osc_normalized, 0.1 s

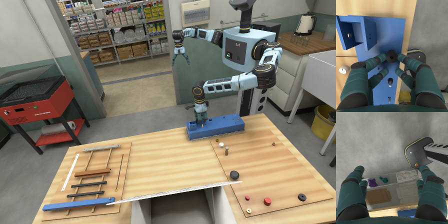R 362 -341 239, 0 0 -100, -87 50 0, 112, tips 19 -66 131, 19 66 131, -19 66 131, -19 -66 131. L 513 203 83, 0 1 -100, -24 -97 0, 20, tips 19 18 131, 19 -19 131, -19 -15 130, -19 15 130. Base. Camera 925 904 770, -23 -77 -60, -91 39 -14

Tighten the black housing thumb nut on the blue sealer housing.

[0.000, 0.000, 0.000, 0.000, 0.000, 0.000, -1.00, 0.000, 0.000, 0.000, 0.000, 0.000, 0.000, 0.000, 0.000, 0.000, 0.000, 0.000, 0.000, 0.001, -0.005, -0.003, 0.000, 0.001, 0.062, 0.66, 0.000, 0.008, 0.005, 0.000, -0.007, 0.002, 0.000, 0.000, 0.000, 0.000, 0.000, 0.000, 0.000, 0.000, 0.000]
